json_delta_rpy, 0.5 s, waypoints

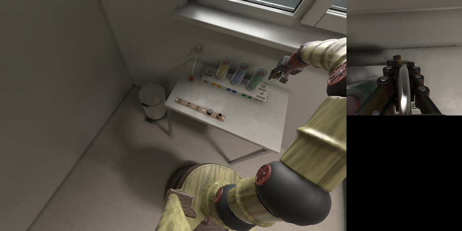R 743 -166 859, 43 -6 -90, -14 -99 0, 8. Base. Camera 38 208 1504, 41 13 -90, 31 -95 0

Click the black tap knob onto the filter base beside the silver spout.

{"arm": {"position": {"x": -0.9, "y": 0.1, "z": 3.5}, "rotation": {"roll": 0.0, "pitch": 0.1, "yaw": 0.0}, "grip": 0.27}, "base": {"forward": -0.2, "left": 0.0, "turn_left": 0.0}}
